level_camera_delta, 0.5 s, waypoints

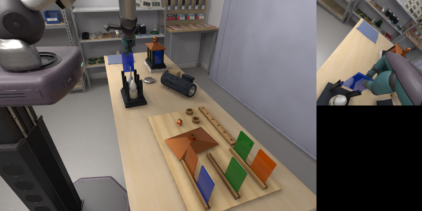R -179 322 1000, -1 100 7, -24 -7 97, 0, tips 15 38 124, 17 52 126, 6 44 65, -10 42 57, -22 41 52. Base. Camera 578, 0 56 83, 100 -1 0

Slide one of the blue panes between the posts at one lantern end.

R501560500t502509497i501495498m500500500r500500500l501500501 B499500500
